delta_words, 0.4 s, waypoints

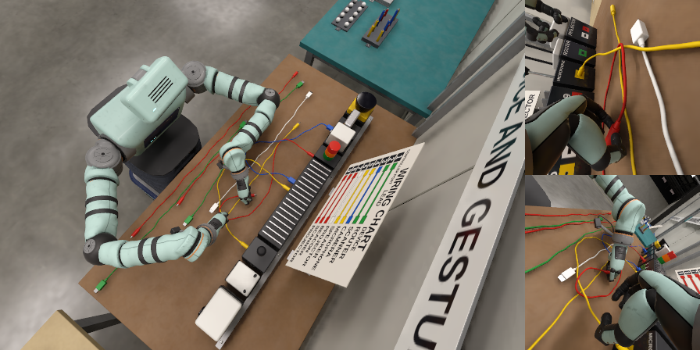R -90 920 177, 5 100 -4, 58 0 81, 13, tips 14 21 90, 14 57 92, 5 37 63. L 11 1022 318, 41 91 0, -5 2 100, 2, tips 14 -28 90, 15 -49 91, 6 -36 55. Base. Camera 1025, 5 93 37, 100 -6 0

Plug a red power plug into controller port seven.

R left 1 up 1 near 2 close 1t500500500i500500500m499500500 L right 1 up 55 near 10 cw 12 close 2t501494498i501506497m500500498 B500500500
